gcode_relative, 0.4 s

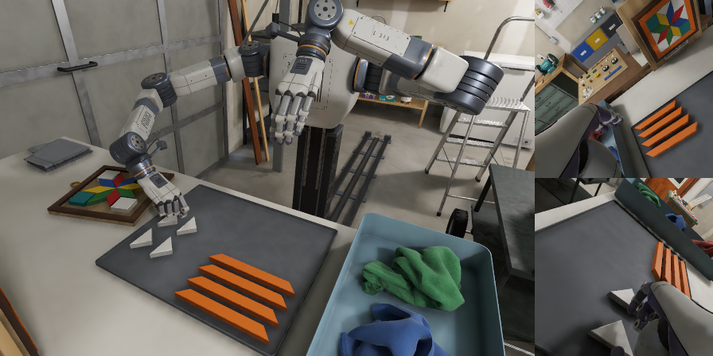R 565 -218 30, 0 0 -100, 2 100 0, 30, tips 16 16 107, 16 78 108, 6 44 74, -10 40 66, -21 39 59. L 525 113 360, 0 0 -100, -100 0 0, 96, tips 15 12 123, 21 -106 124, 4 -106 125, -13 -107 122, -28 -104 102. Base. Camera 1102 347 608, -77 -37 -52, -45 89 3

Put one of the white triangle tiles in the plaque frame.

T1 G91 G1 X0.4 Y-0.2 Z-17.5 A0.0 B0.0 C0.5 S30.3
